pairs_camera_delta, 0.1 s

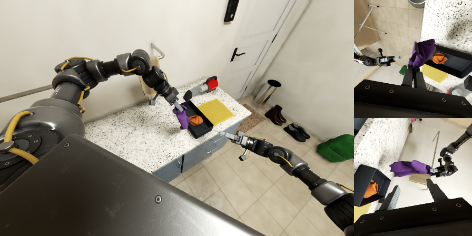R 240 85 650, -91 -32 27, -23 -16 -96, 70. L 17 -48 625, 57 62 53, -30 -44 84, 6. Base. Head 25 52. Camera 1043, 0 -62 -79

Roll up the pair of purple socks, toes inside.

R: position x=-2 y=+0 z=+5 rotation rx=-8.0 ry=-3.6 rz=+3.5 | L: position x=+9 y=-6 z=-7 rotation rx=-4.0 ry=-2.1 rz=-3.5 grip=-2 | base forward=+0 left=+0 turn_left=+0.0 | head pan=-0.1 tilt=+0.0
